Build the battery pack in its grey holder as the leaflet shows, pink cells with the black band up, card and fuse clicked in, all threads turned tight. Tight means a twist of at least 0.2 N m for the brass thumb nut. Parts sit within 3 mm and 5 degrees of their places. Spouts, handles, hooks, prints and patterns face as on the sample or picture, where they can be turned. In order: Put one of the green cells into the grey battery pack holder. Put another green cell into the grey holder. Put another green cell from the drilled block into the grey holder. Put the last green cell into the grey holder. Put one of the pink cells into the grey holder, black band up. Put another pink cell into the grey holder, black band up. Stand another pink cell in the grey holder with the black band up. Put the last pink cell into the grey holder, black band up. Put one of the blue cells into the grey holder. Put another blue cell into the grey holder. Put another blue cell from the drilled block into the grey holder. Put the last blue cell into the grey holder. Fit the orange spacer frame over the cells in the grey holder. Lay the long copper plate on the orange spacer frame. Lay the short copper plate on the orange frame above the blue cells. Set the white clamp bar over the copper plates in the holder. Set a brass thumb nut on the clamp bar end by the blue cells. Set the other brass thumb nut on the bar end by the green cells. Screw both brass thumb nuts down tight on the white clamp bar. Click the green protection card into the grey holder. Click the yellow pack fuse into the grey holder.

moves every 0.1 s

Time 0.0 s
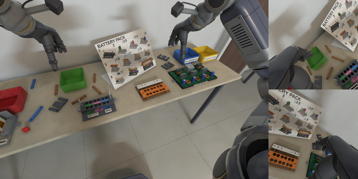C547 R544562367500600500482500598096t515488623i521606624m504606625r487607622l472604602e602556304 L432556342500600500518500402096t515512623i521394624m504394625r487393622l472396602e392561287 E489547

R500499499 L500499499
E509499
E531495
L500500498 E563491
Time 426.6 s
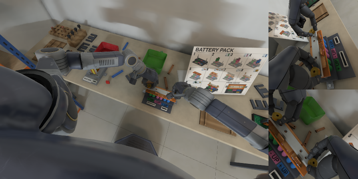C562 R558651322500600500503500600015t514531624i523557624m506564625r490542556l478542551e614593241 L521652338501600500401501512017t518470624i524438625m506438625r490458556l478459551e422585326 E522562

Rt501506499i500499500m500496499 Lt499494498i500503499m500503499r500501500
Rt500499500i500501500m500501500 Lt500501500i500499500m500499500r500501501l500501501
Rt500498500i500502500m500502500 L500499499t500502500i500498500m500498500
Rt500497500i500504500m500503500 Lt500503500i500496500m500496500
Rt501496500i500506500m500504500 Lt499504500i500495500m500495500
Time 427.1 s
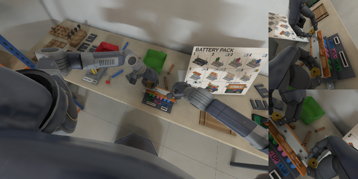C562 R558651322500600500503500600021t514528624i524560624m506566626r490542556l478542551e614593241 L521652338501600500401501512023t518473624i524435625m506435625r490459557l478460552e422585326 E522562

Rt501496500i500508501m500504500r500498503l500499501 Lt498504500i500495500m500495500r500501504l500500502
Ri500507501r500498506l501498505 Lt498502500l501502503
Rm500501500r500499505l500498504 Ll501501505
Rr500500503l501498506 Lt499500500r500499504
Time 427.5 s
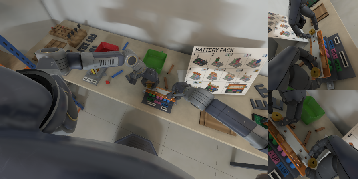C562 R558652322500600500503500600029t515524624i524568625m506570626r490541561l478540555e614593241 L521652339501600500401501512030t516476624i524431625m506431625r490460561l479461556e422585326 E522562

R500499499500497500500r500500502 L500499499500497500500t499500500r500499504l500500503
R501498499500487500500t500500501r500500502l501500504 L500500499500486501500
R502499499500476500500l500500502 L499500499500476501500r500500502l500500502
R502500498500469500500i500501500r500500502e518453512 L499500498500470500500r500500502
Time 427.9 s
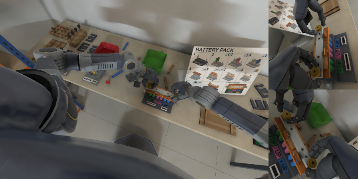C562 R558651322500600500484501599030t515524624i524568625m507570626r490541563l479539559e617586241 L521652339500600500400500492030t515476624i524431625m506431625r490459565l478461558e420584326 E522562

R500500498500466500500t500501500i500500501m500499500r500499503l500500501 L500500498500467500500i500501500
R500498499500469500500t500506500i500496501m500494500 L500499499500469500500t500495500i500504500m500504500
R500498501500475500500i500495500e500453527 L500499501500474500500i500504500
R500499502500480500500t500506500i500493500m500494500e498480514 L499499501501478500500i500505500
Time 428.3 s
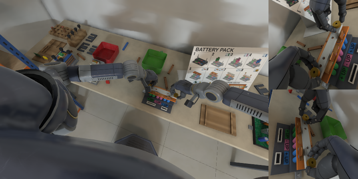C562 R559651322501600499439501579022t515528625i524565626m507565626r490540566l479539560e621563252 L521652338500600499416500447023t515473624i524435625m506434625r490460566l478461559e420595319 E522562

R500499500501487501500t500501500i500493500m500494500 L499499500501486500500t500499500i500505500m500504500
R499499499501494501500i500494500m500494500 Lt500501500i500504500m500504500
R499499499i500493499m500499499 L500500499500499500500i499500500m500504500
Rt500507498i500496499m500496498 L500500499500501500500i500499500m500502500
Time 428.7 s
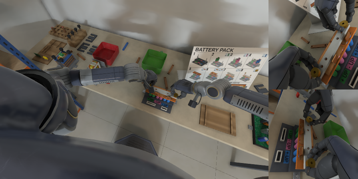C562 R558651323500600500433500574019t516526625i524559626m507562626r490540566l479539560e621563252 L521652339500600500421500439022t515474625i524437625m506438625r490460566l478461559e421600316 E522562

R500500498500507500500t501519494i498492497m499492496r500501498l500500498 L500500499500507500500t501489498i499505499m500502499r500500499
R500500498500516500500t502529489i497488495m499487494r500500497 L499500499500515500500t502478494i499511497m500507497r500500497l501500497
R499500498499522500500t502524492i498490496m499488495l501500497 L499500498500522500500
R499499499500525500500t504525492i498489496m499487495r500500497 L500500498500526500500t501482494m500508496r500500497
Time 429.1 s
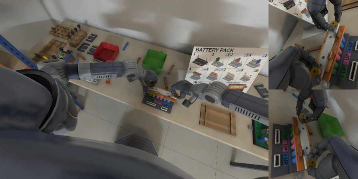C562 R558652322500600499453501588016t512529624i524558625m506563626r491540563l479539557e622566250 L521652339500600500408500461017t517470624i524437626m506439624r490460564l479461557e420593320 E522562

R499499499501528500500t506527490i498489495m499485493r500500497l501501497 L500500498500528500500t500480493i498513495m500508496r500500497l501500498
R500499499501530500500t509530488i497488495m499483492 L500500498500529500500t498477492i498515495m500508496r500500497l501500498
R501499500500528500500t512531488i497488495r500500497l500500498 L500499498500528500500t497475490i497517494m500509496r500500497l500500498
R501498500500524499500t514529489i497489496l500500498e486529499 L500499497500524500500i497516494l500500498
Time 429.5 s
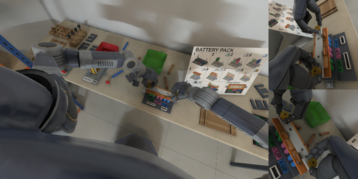C562 R558652322500600500492500600014t505531623i524555624m506563626r491540560l479540554e617587241 L521652339500600500400500501014t522468624i524437626m506442623r490460560l479461555e421580328 E522562

R502498500500517499500t508514497i498495499m500491497r500500499l500500499 L500499497500517499500t496488497i498508498m500503499l500500499
R502498500t503499500i500501500m500499500r500500501l500500501 L500499496t498501500i500501500m500499500r500500501l500500501
Rt503498500i500504500m500501500 Lt497503500i501499499m500497500
Rt500497500i501505500m500502499 Lt496504500i501498499m500495500
